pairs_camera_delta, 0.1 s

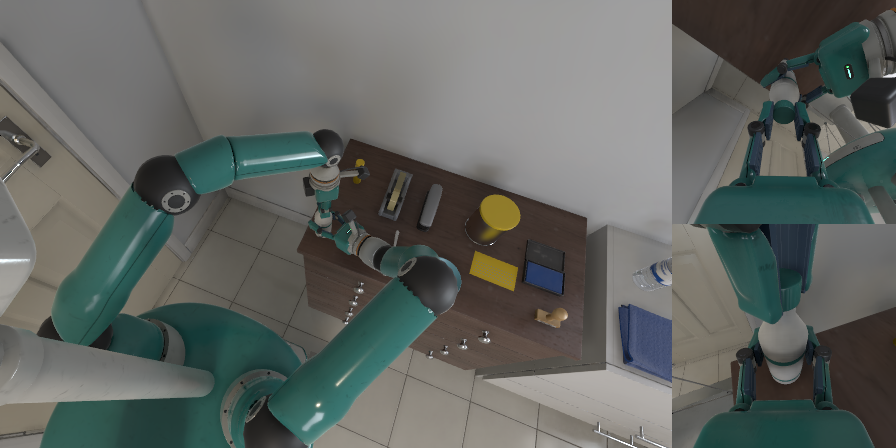R -43 -14 933, -73 -45 51, 66 -66 37, 45. L -32 -43 860, -5 45 89, 25 87 -42, 26. Camera 891, 5 -45 -89

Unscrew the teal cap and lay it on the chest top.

R: position x=+0 y=+0 z=+0 rotation rx=+0.1 ry=+0.1 rz=-0.1 grip=-9 | L: position x=+0 y=-1 z=-3 rotation rx=+0.0 ry=+0.0 rz=+0.1 grip=-25
